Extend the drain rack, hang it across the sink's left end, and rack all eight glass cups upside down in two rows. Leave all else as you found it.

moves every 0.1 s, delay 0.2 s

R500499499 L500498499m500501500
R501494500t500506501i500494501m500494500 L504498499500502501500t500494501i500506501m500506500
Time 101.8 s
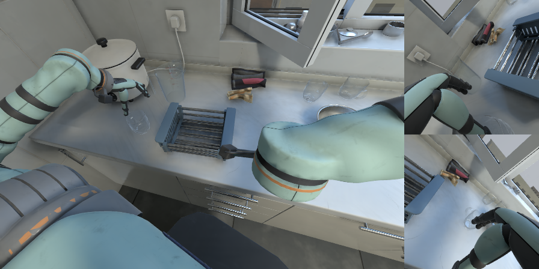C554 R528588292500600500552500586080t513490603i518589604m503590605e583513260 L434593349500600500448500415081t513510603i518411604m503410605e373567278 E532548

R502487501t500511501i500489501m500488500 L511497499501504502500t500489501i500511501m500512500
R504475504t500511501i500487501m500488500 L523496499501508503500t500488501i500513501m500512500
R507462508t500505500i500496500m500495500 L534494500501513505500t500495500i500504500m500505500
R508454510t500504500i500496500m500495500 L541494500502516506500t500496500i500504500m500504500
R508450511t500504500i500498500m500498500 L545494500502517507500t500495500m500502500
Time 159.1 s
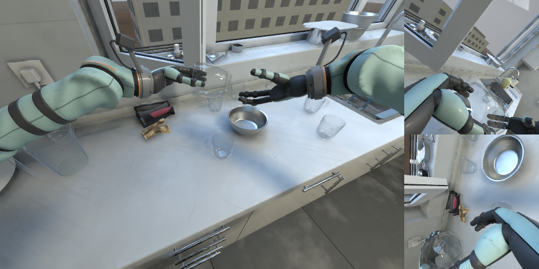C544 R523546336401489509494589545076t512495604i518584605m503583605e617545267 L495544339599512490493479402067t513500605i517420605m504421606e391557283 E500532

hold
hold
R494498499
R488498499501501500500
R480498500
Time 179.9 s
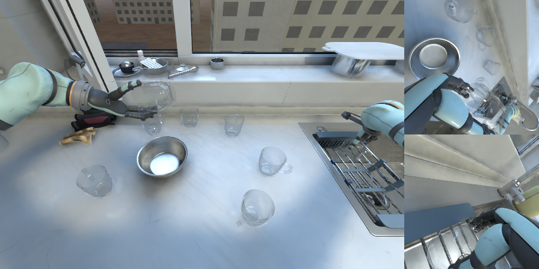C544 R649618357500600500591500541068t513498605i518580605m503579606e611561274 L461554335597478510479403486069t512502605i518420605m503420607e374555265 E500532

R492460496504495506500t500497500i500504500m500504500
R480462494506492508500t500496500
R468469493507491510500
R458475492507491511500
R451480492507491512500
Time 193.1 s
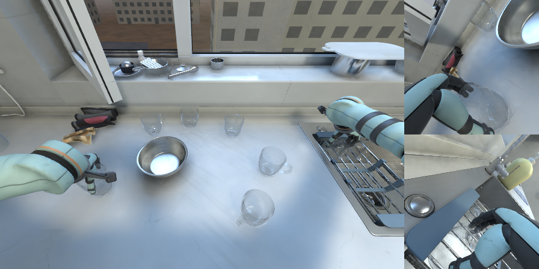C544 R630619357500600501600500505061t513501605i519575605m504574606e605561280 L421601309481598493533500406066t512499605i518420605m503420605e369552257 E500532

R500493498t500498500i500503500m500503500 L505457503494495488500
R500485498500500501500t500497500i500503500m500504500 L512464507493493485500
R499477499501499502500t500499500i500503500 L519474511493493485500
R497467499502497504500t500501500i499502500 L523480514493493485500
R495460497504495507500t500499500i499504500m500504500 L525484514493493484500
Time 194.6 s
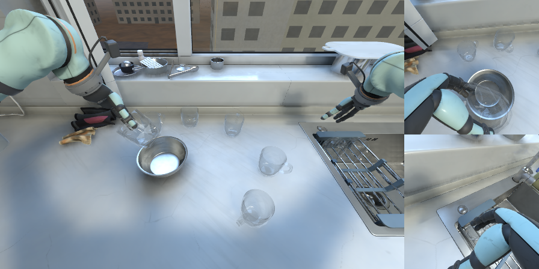C544 R600583354456588517586535538076t513495604i518584605m504584606e618545265 L455566326561572467537437432066t512498605i518420605m503419605e383544276 E500532

R458476496508489515500 L527488512493493484500
R458475496508490515500 L527487513493493484500i498528499m502512499
R458475496508490515500 L527487513494493484500
R457475496507489516500 L527487512494492484500
R457476496507489515500 L527487512493492483500
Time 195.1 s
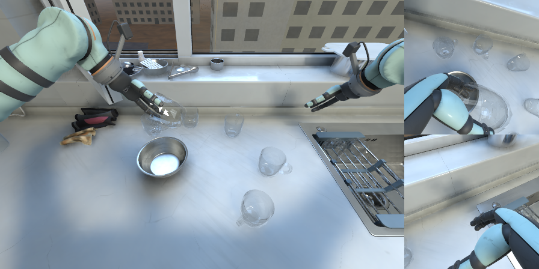C544 R577570353432571518565548559076t513495604i518584605m504584606e620543262 L470559334583545468523419446066t512498605i518420605m503419605e392548284 E500532

R458476497508490515500 L527487512493493483500
R458476497508490515500 L527488512493493484500
R457476496508490515500 L527487512493493484500
R457475496508490515500 L526488512493493484500
R458476496508490515500 L524489510494493486500
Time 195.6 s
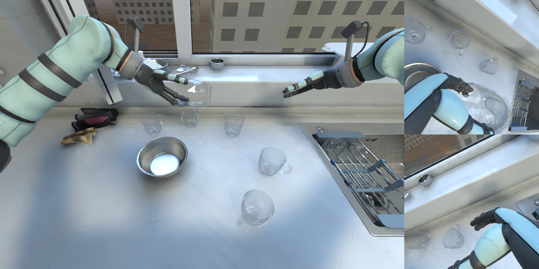C544 R554557351413548511538553576076t513495604i518584605m504584606e618546265 L486552342596514476503408460067t513499605i517420605m504419605e400554290 E500532

R460477496508490514500 L518491507496495489500
R463478497507491513500 L511494504498496493500
R471483497505493510500 L505496501499498496500
R481489497503496506500
R491494498502498503500
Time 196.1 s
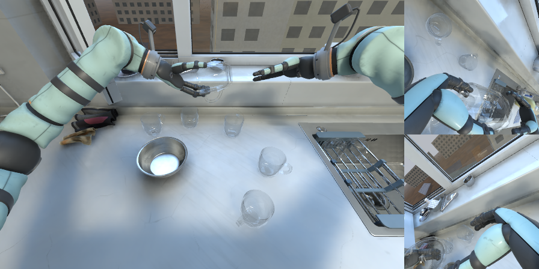C544 R531544349403523498510547588076t513495604i518584605m504584606e612552273 L498547348598490485486406469067t513499605i517420605m504419605e408558293 E500532

hold
Lt501470499i500529499m501512500
hold
hold
hold
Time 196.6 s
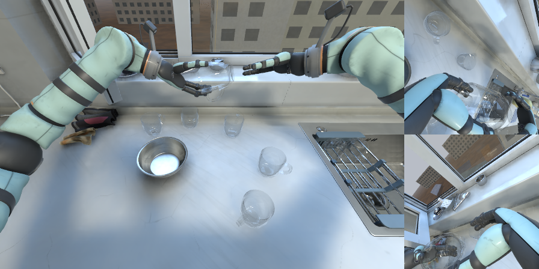C544 R526541349402517495503545589076t513495604i518584605m504584606e610554275 L498547348598489486485406469067t513499605i517420605m504419605e408559293 E500532

B498499495
B493497480
B487495463
B482494452
B481493450
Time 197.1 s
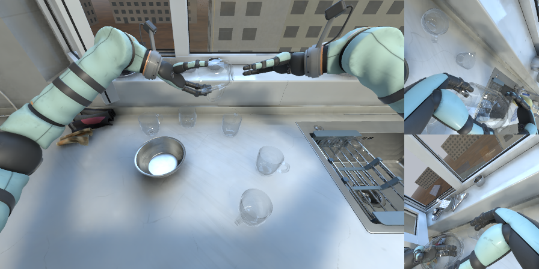C544 R526542349402517495503545589076t513495604i518584605m504584606e611554274 L498547348598489486485406469067t512499605i518420605m504419606e409558292 E500532

B485494458
B491496475
hold
hold
hold
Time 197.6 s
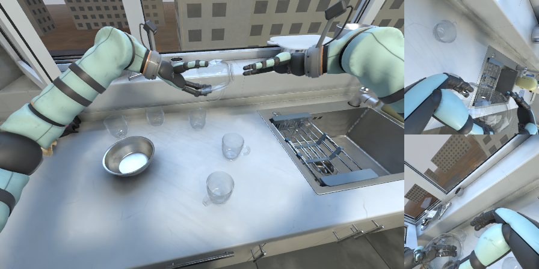C544 R526541349401517495503545589076t513495604i518584605m504584606e608555277 L498546348598490486486406468067t512499605i518420605m504419606e407559295 E500532

hold
hold
hold
hold
hold
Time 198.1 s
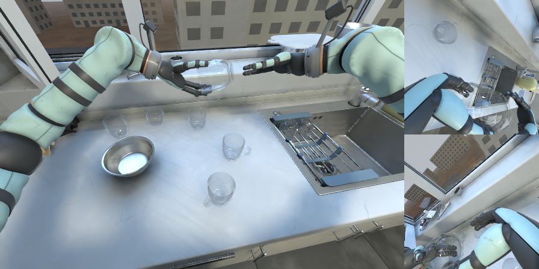C544 R526541349402517495503545589076t513495604i518584605m504584606e610554275 L498546348598489486485406469067t512499605i518420605m504419606e408558293 E500532

hold
Lt503470499i498529499
R497499498
R491500498
R484501499500499499500
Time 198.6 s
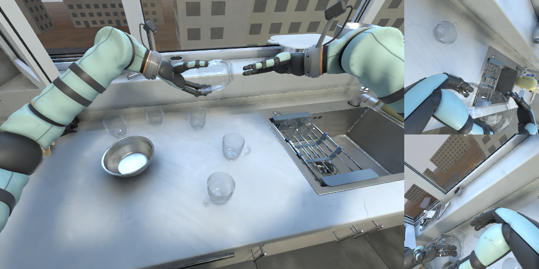C544 R526541349402517495503545589076t513495604i518584605m504584606e610554275 L498547348598489486485406469067t512499605i518420605m504419606e408558293 E500532

R476503499
R473504499500499499500
R476504498
R482502498t500506500i500494500m500496499
R488500498t500512500i500489500m500490499
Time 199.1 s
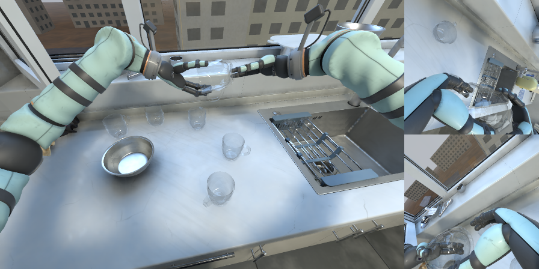C544 R517543349402518494503545589076t513495604i518584605m504584606e606554280 L498547348598489486485406469067t514499605i517420605m504420606e408558293 E500532

R493499498t499512500i500489500m500489500 Lt500470499
Rt500503500i500499500m500499500
R498498498t500515500i500491501m500498500 L500497499
R499497498t502529498i500482500m500493500
R499497498t502535494i499476498m500489499 L501496498t500485501i500515501m500506500
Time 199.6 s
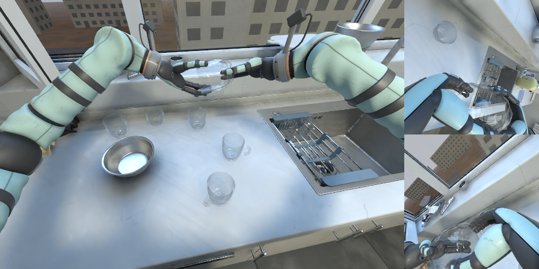C544 R511544349402518494503545589061t513503604i518576605m504577605e603555282 L498547348598489486485406469067t513499605i517420605m504420606e408558293 E500532

R499497498t503533494 Lt501500500i500501500m500501500
R499497498t503535493i499473497m500486499 L501496498t500501500i500499500m500499500
Rm500486498 Lt500501500i500499500m500498500
R499497499t503535492m500487498 L501497498t500501500i500499500m500498500
L501497498t500501500i500499500m500498500
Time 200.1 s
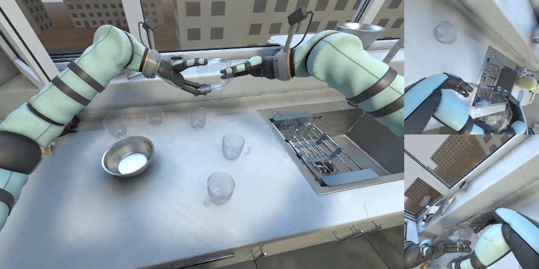C544 R511544349402518494503545589058t512506605i518576606m503576605e603554282 L498546348598489486485406469071t513502605i517418605m503418606e408558293 E500532

R501496498 L498497499t500507499i500494499m500494500
R506496498 L492498499t500508498i500494499
R515497500500501498500 L487500499501501501500t501507498
R525499502500501495500 L483502498502502502500t500503499i500499500
R535503505499502492500t503531494i499477498m501489499 L485503495504503505500i500501501
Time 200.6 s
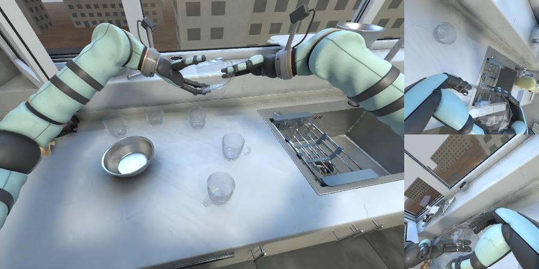C544 R512543349402518493503545589057t512506605i518576606m503576605e603554282 L497545348598489486485406469081t512508604i518411604m503412606e407558293 E500532

R542509507498504488500t503528495i499479498m501490499 L492505491507505508500
R546513508497504484500t503526496i499480498m501491499 L500507487509507510500
R546514508497504483500t503525497i499481499 L504507485511508511500
R547515509498505483500t503524497i500483499m500492499 L506508484511508512500
R547516509498505482500t503532494i500478498m500489499 L507508483511508512500
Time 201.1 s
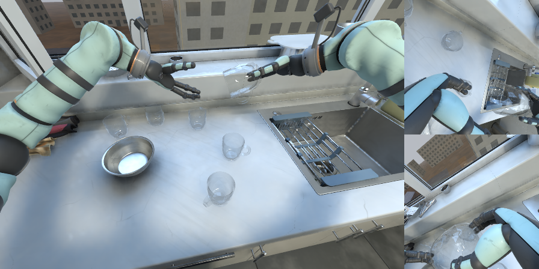C544 R532548352407536498515546588058t512505605i517576605m503576605e610550276 L491549345597502478493408461081t512511603i518411604m503411606e404557291 E500532

R546515509497505482500t503535493i500476497 L506508483511508512500
R545515509497505483500t503536493i499475497m501488499 L506507483511509512500
R545515510497505483500 L507507484511509512500
R546516510497505482500t503535493 L507507484511508512500
R546516509498505482500i499476497 L507508483511508511500
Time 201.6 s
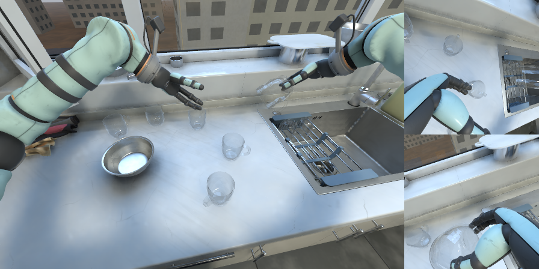C544 R558558358423564502537542583058t513505605i518575605m503576605e613545272 L495555336590529466505419442081t512511603i518412605m503411606e404553292 E500532

R545516509498505482500 L506508482511508511500
R544516510497505482500 L506507482511508512500
R544516510497505482500 L507507483511508512500
R544516510498505482500t503534494i500477498m501489499 L507508483511509512500
R544516510498505482500 L507508483511509512500
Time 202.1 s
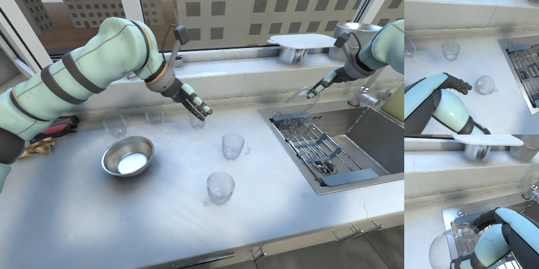C544 R585569364448585504556531577058t513505605i517575605m503575605e611544273 L498561327575555463511435425081t512511603i518412605m503411606e406549293 E500532

R542518510498505482500 L507508482511508512500
R540520509498505482500 L507508482511508512500e512496504
R531523507498505482500 L507508482511509512500
R520527504498505483500 L507508482511508511500
R509527502499504486500 L507508482511508511500
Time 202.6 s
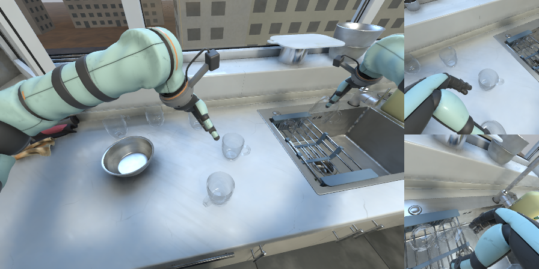C544 R610580370478598502570514570058t513505605i518575605m504575605e607546278 L502567319553578467511455412081t512511603i518412605m503411606e411545295 E500532

R501520501499502491500 L506508482511508512500
R497511500500501495500 L507509481511508512500
R497504498 L507508481511508512500
R498499498500500499500 L507510482510508512500
L506515484510508511500
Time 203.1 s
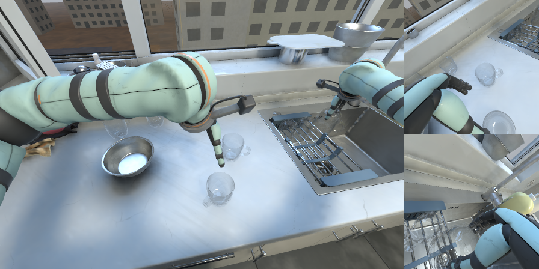C544 R617593372499600500576501565058t513505605i518575605m504575605e605551280 L506573310530593479504476403081t512511603i518412605m503411606e419539297 E500532

L504522488510508511500e520507504
L502529493510508510500e519515504
L501528496508506508500e514517504
L500521497505504506500
L500512497503502503500
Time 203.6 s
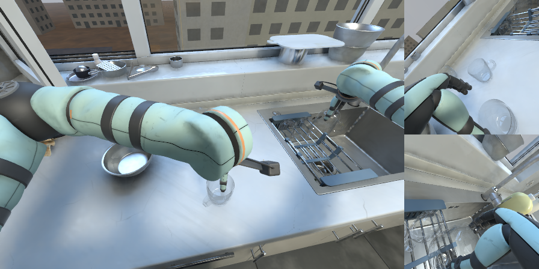C544 R617593372500600500576500565058t513505605i518575605m504575605e604552281 L508584304507600495492495400081t512511603i518412605m503411606e430539299 E500532

hold
hold
L499499499500500500500
hold
L499498499
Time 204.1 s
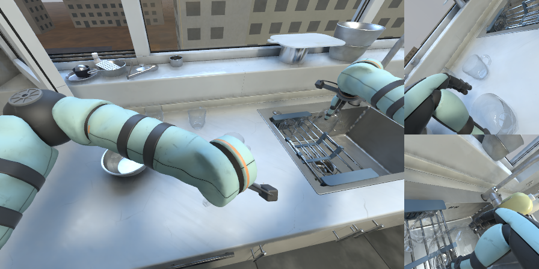C544 R617593372500600500576500565058t513505605i518575605m504575605e605551280 L508591303501600500489500401081t512511603i518412605m503411606e433542299 E500532

hold
hold
hold
hold
Rt502535493i499476497
hold
hold
hold
hold
hold
Rt502534494i499477498
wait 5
R499502498t503535493i499476497m501489498 L499503499
R498509498 L499509499
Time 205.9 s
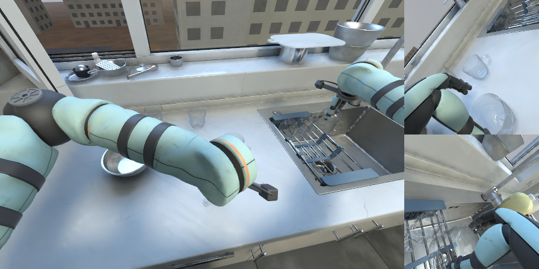C544 R617593372500600500576500565058t513505605i518575605m504575605e605551280 L508591303501600500489500401081t512511603i518412605m503411606e433541299 E500532

R498518498 L499514499
R499525498500501500500 L499518499
R499529498 L499518499
R499529499t502534494 L499516499t500492502i500503501m500502500
R499525499 L499511499t500486502i500509501m500508500
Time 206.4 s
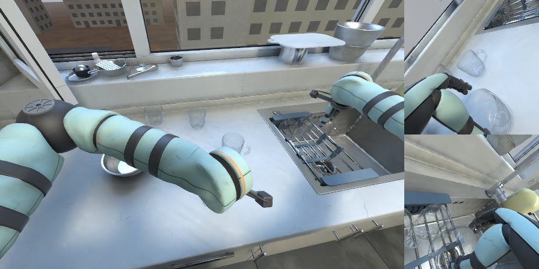C544 R617603371500600500577500564058t514505605i518575605m504575605e604555280 L508598303501600500489500401081t512511603i518412605m503411606e433546299 E500532

R499521498e493509504 L499507498t500485501i500512500m500511499
R498516498i499477498m500490499 L498504498t500499501i500499500m500511500
R499511498 Lt501493501i500501500m500499500
R499507498t502535493i499476498 Lt501478501i500508502m500501500
R499503499t502536492i499475497m501489498 Lt502462498i499522503m500505500
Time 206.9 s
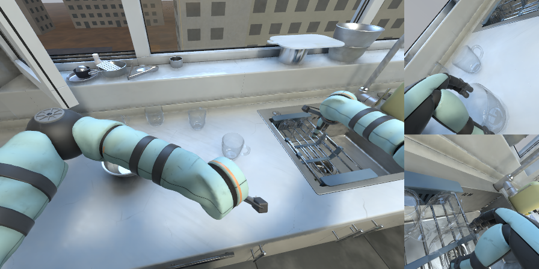C544 R617617372500600500577500564058t514505605i518575605m504575605e602562282 L508603304501600500489500401076t512506604i517415605m503421605e433551300 E500532

Lt502462497i499526503m500510500
Lt502465497m500511500
hold
R499498499t502535493i499476497 Li499524503m500509500
Rt501532494i499478498m501490499
Rt501528496i498481499m501492499
Rt501520498i499486499m500494499 L499500499
Rt500507500i500495500m500498500 L499497499e499504500
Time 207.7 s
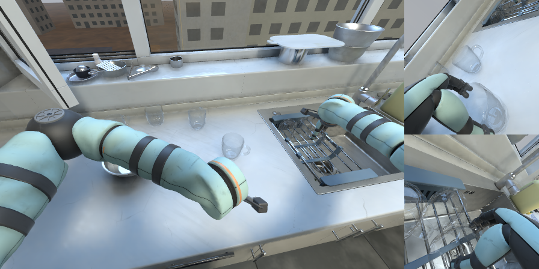C544 R617619372500600500577500564058t513505605i518575605m504575605e602563282 L508603304501600501489501401070t512500605i518414605m503421606e433551300 E500532

Rt500499500i501500500m500501500 L499491499
Ri500501500 L499478499499500498500i499527503
R499497498t500499500i500502500m500502500 L499466499499499494500
R499495498t500499500i500502500m500503500 L496459500499497490500t502465497i499525503m501509499
R498492498t500495499i500506500m500505500 L493457503499495487500
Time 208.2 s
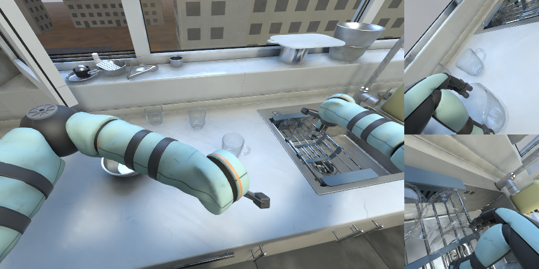C544 R617619372500600500577500564062t513502605i518577605m504577605e602563281 L508597303503600499489500401070t512500605i518415605m503421606e432549299 E500532

R498485498t500495500i500504500 L489463508499495485500e471500495
R499476498500500501500t500497500i500501500m500501500 L485472513499495483500e464514494
R497466498499499505500t500500501i500498500m500499500 L482478516499495482500e463517491
R492460498499499509500t500498500i500502500m500502500 L481482517499495483500
R483460496499498513500 L480483518499494483500
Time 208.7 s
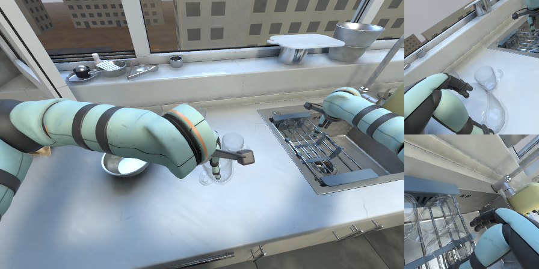C544 R617611371498600500576502564072t513497604i518581605m504581605e603560281 L504578308530595499497499400070t512500605i518415605m503421606e419544297 E500532

R471465493499498517500 L480484518499494482500
R462471492498498518500 L481484518499495482500
R455475492498498518500 L481485518499495483500
R452477491498498518500 L480485519499494483500
R452478491498498518500 L481484518499494482500
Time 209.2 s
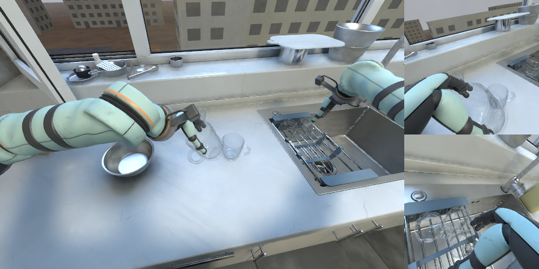C544 R602594369471596497571524567075t513495604i518584605m504583605e606553280 L495570319560580501507496400070t511500605i518415605m503421606e400554290 E500532

R451478491498498519500 L481484518498495482500
R451478491498498519500e496495503 L481484518499495482500
R452478491498498519500 L482485517499494482500
R452478491498498519500 L482485517499494483500t505465497
R452478491498498519500 L482484518499495483500
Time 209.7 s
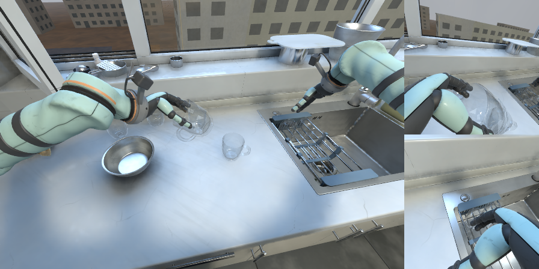C544 R575582365441580492556548568075t513495604i518584605m504583605e606550280 L486561330582556506514490402070t511500605i518415605m503420606e389562281 E500532

R452479491498498519500 L482485518499495482500
R451479491498498519500 L483485517498494482500
R451479491498498519500 L483485517498494482500
R452479491498498518500 L484485517499494483500
R451480491498498518500 L486486515500495485500
